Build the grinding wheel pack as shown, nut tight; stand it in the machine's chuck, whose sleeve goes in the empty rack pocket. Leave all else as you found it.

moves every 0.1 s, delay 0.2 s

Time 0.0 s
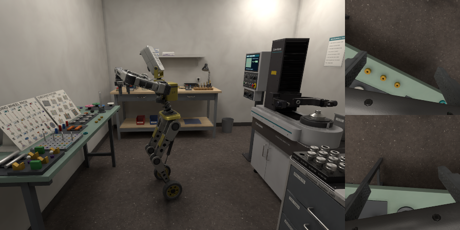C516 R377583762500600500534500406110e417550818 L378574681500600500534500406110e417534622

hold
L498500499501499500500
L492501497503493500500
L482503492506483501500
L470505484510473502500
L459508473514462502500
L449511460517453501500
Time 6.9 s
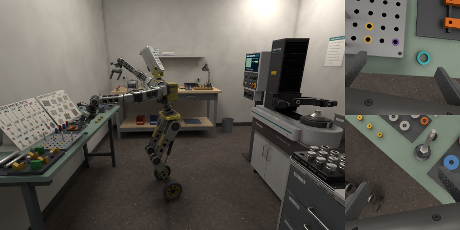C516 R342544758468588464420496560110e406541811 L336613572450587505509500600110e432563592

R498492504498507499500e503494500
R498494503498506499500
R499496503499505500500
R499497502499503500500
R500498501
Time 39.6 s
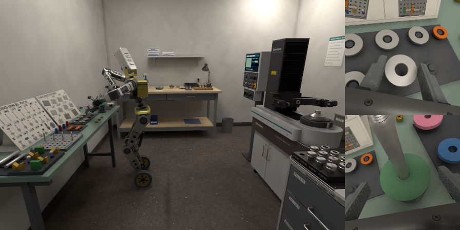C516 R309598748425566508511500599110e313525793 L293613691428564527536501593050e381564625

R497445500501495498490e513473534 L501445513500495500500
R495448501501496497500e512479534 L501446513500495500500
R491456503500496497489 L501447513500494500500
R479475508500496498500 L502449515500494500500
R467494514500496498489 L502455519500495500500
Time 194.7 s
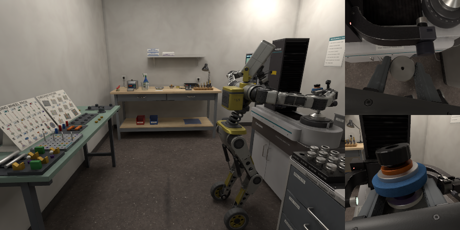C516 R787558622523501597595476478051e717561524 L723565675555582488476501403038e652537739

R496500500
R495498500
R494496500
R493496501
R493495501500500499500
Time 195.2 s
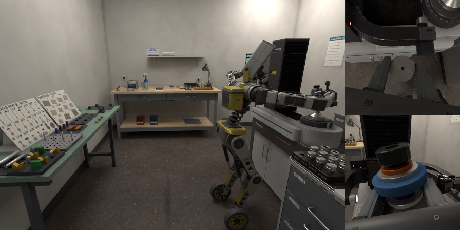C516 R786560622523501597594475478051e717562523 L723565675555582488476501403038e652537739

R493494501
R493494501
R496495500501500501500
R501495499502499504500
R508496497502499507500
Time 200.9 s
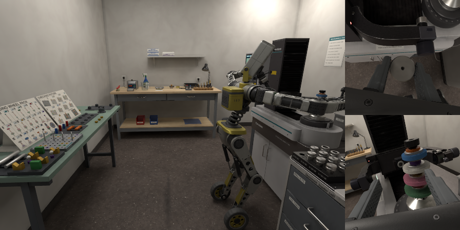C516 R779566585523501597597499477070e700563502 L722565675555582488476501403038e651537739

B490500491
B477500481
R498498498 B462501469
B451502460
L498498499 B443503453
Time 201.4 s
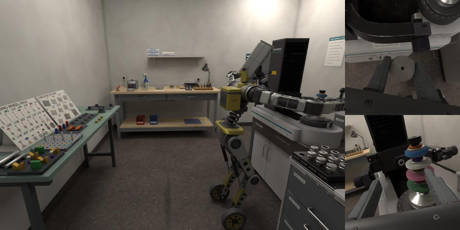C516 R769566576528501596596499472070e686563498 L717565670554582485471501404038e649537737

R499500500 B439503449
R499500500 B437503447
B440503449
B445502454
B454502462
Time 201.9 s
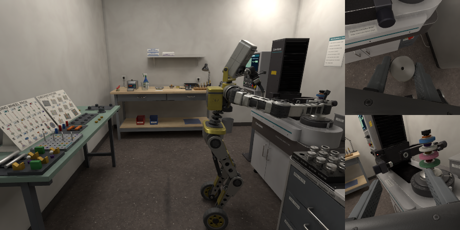C516 R727566550545501589589499455070e631563490 L694565652551582475454501411038e640537731

B465501471
B479501481
B492500491
R503501501 L501500501 B500500492
R502501501 L501500501 B502500484
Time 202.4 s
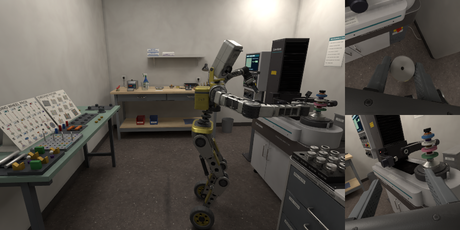C516 R704566541554501584584499446070e603563489 L681565645549582470446501416038e636537729

R499500499 B500500470
L499498499 B499500457
L499498498 B499499447
R500500499 B500500439
B500500432
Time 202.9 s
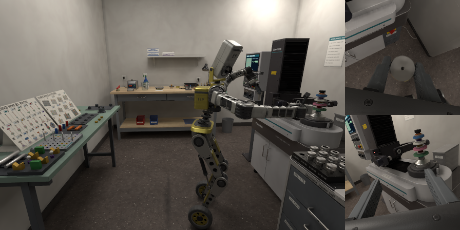C516 R693566523565501576576499435070e588563486 L685565629543582463434501425038e649537721

B500500426
R499500500 B500500423
R499500499 B500500421
L500499500 B500500422
B500500425
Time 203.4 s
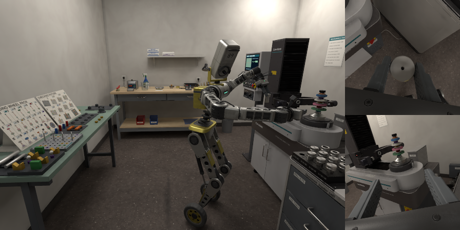C516 R666566496582501557557499418070e553563488 L685565601533582454418501443038e675537696

B500500430
B500500436
B500500445
B500500455
R501500501 L500499501 B500500465
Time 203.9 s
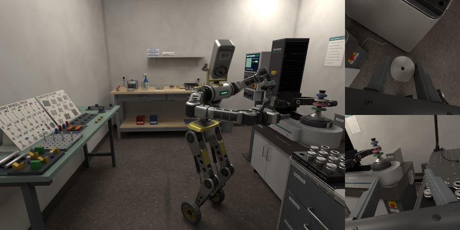C516 R631566476594501533533499406070e522563498 L678565573520582447405501467038e693537669

B500500477
R501500501 L500499502 B500500489
R502500501
hold
hold
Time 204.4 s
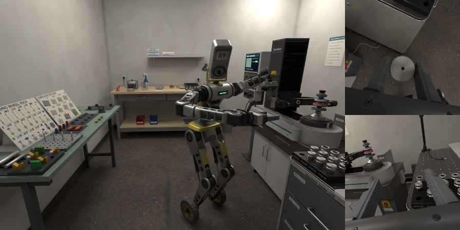C516 R624566474596501528528499404070e513563502 L675565567516582446404501473038e696537660

L500499500
hold
hold
L499503491500498500500
L498507480500496500500
L496513466500493500500
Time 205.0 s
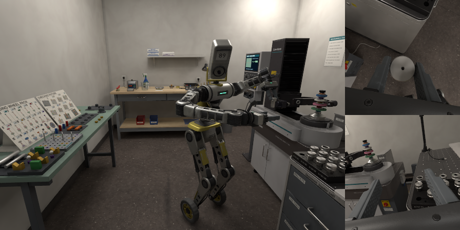C516 R624566474596501528528499404070e514563502 L675566565517582446404501471038e696537659

L496517456499491500500
R500500500 L495520451500490500500
L495521450500489500500e495484440
L495521450499489500500e491489440
L495520450499490500500e488495442
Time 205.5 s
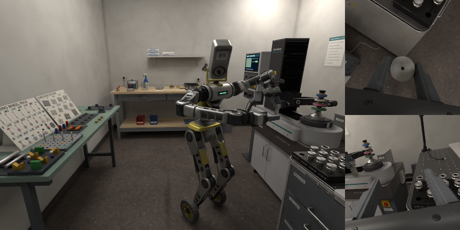C516 R624566474596501528528499404070e514563502 L673577541526583450411501455038e697528633

L495520449499490500500e484500442
L495520449499489500500
L495520450499489500500
L495519450499489500500
L495519450499489500500
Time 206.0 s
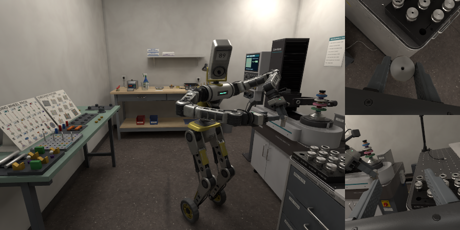C516 R624566474596501528528499404070e514563502 L670588514535582456421501438038e688529602

L495519452500490500500
L496516460500492499500
L498511471499494499500
L499504485
L500500495499499500500
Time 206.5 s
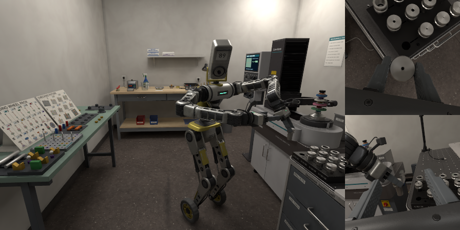C516 R624566474596501528528499404070e514563502 L668597493542582462432501427038e672538581

hold
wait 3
L501498500
L502498499
hold
hold
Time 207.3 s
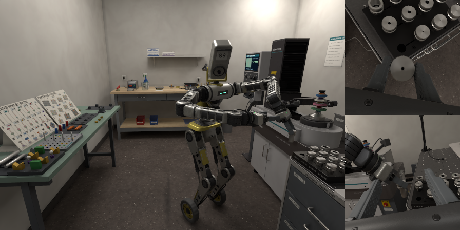C516 R624566474596501528528499404070e514563502 L668597492542582461432500427038e672539580

hold
L504501496499500501500
L510502490497500503500
L518505484495500504500
L522508481494500506500
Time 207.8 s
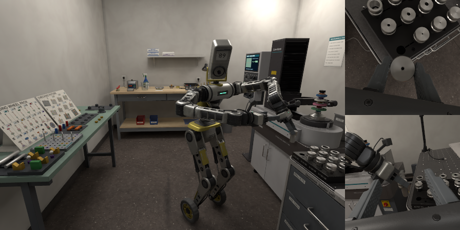C516 R624566474596501528528499404070e514563502 L671598489539582459432496427038e672540579

L520515484493500507500
L516520490492500506500
L510522496493500505500
L506520499495500504500
L502515500
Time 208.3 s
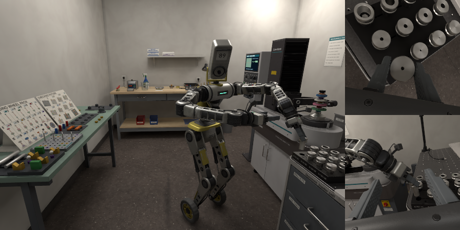C516 R624566474596501528528499404070e514563502 L679607483531581450433481428038e676549581

L501509501499500501500
L502505502
L503502503
L503500504
L503499504
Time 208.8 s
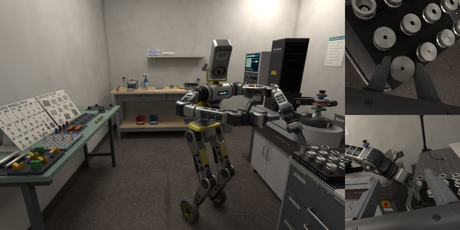C516 R624566474596501528528499404070e514563502 L681612484529580448434478428038e677552582

L503500505e502495502
L503500505502500498500
L501501503505499496500
L500502500508499494500
L498502498510499492500
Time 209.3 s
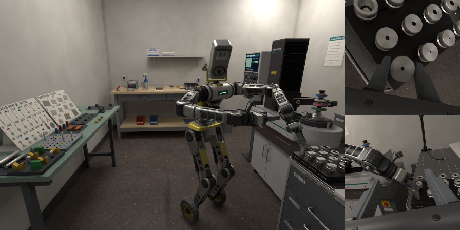C516 R624566474596501528528499404070e513563502 L681612484531581449433481428038e677551582

L497503497510500491500
L497502497509500492500
L497501497507499494500
L498500498504499496500
hold
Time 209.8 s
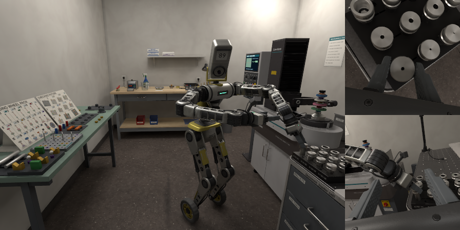C516 R624566474596501528528499404070e514563502 L679613482541583461432499427038e666553574

hold
hold
L500501500
L500505500
L499508500
L499509500
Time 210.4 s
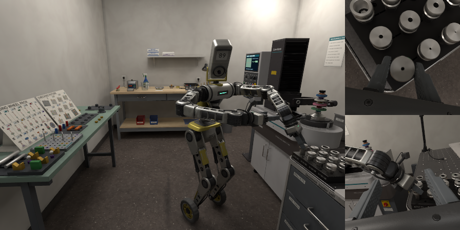C516 R624566474596501528528499404070e514563502 L679615482542582462432501426038e665554573

L500506500
L500503500
hold
hold
hold
L500501500500500500514
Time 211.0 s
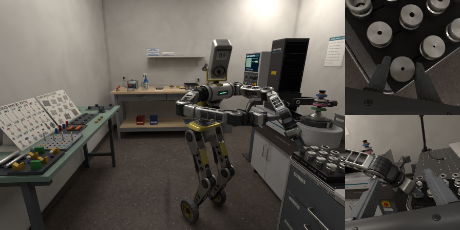C516 R624566474596501528528499404070e514563502 L679618482542582462432501426038e664555572

L500501500500500500509
hold
L499500500
hold
hold
hold
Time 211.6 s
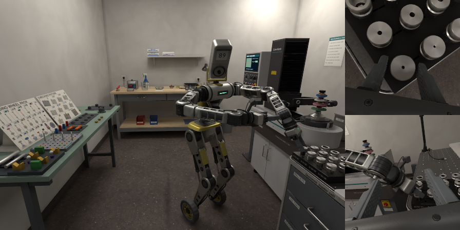C516 R624566474596501528528499404070e514563502 L679618482542582462432501426047e664555572

L500498500
L500494500
L500486501
L499477501
L497468503
L494464506
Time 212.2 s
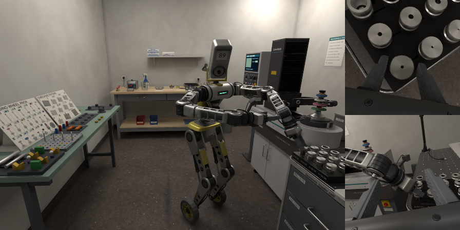C516 R624566474596501528528499404070e514563502 L679614482542582462432501426047e665552573

L490461510
L488462511
L491472509
L494485505
L498494502
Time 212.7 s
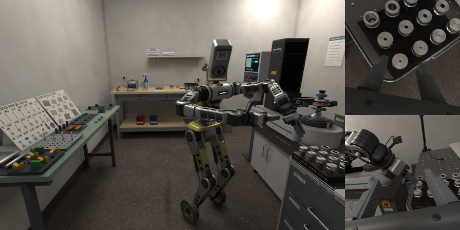C516 R624566474596501528528499404070e514563502 L674594486542582462432500426047e669540577

hold
hold
hold
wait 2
L500501499
hold
